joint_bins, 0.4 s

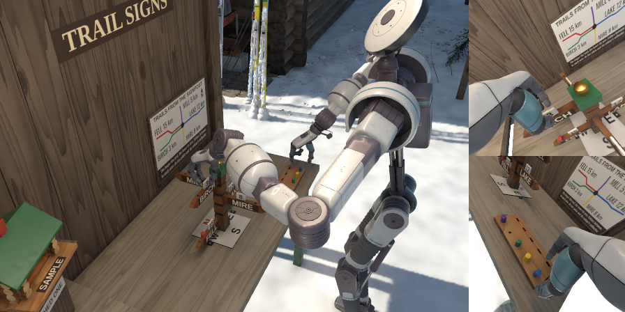R joints 62 73 -99 130 13 -40 61, 414 -230 83, 1 0 -100, 87 50 1, 43, tips 22 11 153, 22 93 155, 8 54 93. L joints 40 75 -30 121 56 -66 41, 601 403 341, 2 -1 -100, -100 2 -2, 24, tips 21 -35 153, 29 -80 154, 5 -80 154. Torso joints 553. Base. Camera -112 1559 1347, 38 -74 -56, -90 -43 -3

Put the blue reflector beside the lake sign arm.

128 128 128 128 127 128 129 50 128 138 128 128 127 128 128 128 128 140 130 134 133 148 119 111 53 128 127 128 129 128 128 129 128 128 128 128 128 128
